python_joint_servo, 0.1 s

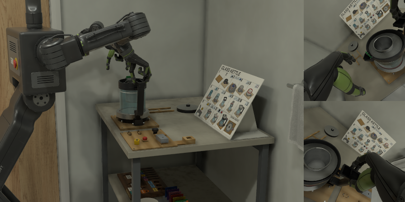R joints 108 12 -108 101 68 -78 106, 494 17 223, 0 3 -100, 98 -19 -1, 27, tips 13 26 124, 25 67 126, 7 69 126, -10 43 56, -22 42 51. L joints 48 50 -24 110 61 -92 15, 499 274 248, -2 2 -100, -94 35 3, 82, tips 15 2 125, 24 -96 125, 6 -95 126, -10 -40 66, -21 -39 59. Torso joints 454. Base. Camera -401 -1772 623, 46 86 -24, 88 -47 0
right.servo_j([1.893, 0.204, -1.887, 1.771, 1.187, -1.367, 1.843])
right.gripper.move(0.027)
right.move_thumb(0.013, 0.026, 0.124)
right.move_index(0.025, 0.067, 0.126)
right.move_middle(0.007, 0.069, 0.126)
right.move_ring(-0.010, 0.043, 0.056)
right.move_little(-0.022, 0.042, 0.051)
left.servo_j([0.841, 0.870, -0.419, 1.923, 1.069, -1.611, 0.256])
left.gripper.move(0.082)
left.move_thumb(0.015, 0.002, 0.125)
left.move_index(0.024, -0.096, 0.125)
left.move_middle(0.006, -0.095, 0.126)
left.move_ring(-0.010, -0.040, 0.066)
left.move_little(-0.021, -0.039, 0.059)
torso.move(0.454)
base.move(0.000, 0.000, 0.000)

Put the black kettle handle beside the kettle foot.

right.servo_j([1.894, 0.204, -1.887, 1.775, 1.188, -1.368, 1.845])
right.gripper.move(0.012)
right.move_thumb(0.022, 0.067, 0.105)
right.move_index(0.021, 0.044, 0.117)
right.move_middle(0.006, 0.048, 0.116)
right.move_ring(-0.010, 0.043, 0.055)
left.servo_j([0.841, 0.871, -0.419, 1.925, 1.070, -1.612, 0.257])
left.move_little(-0.021, -0.039, 0.060)
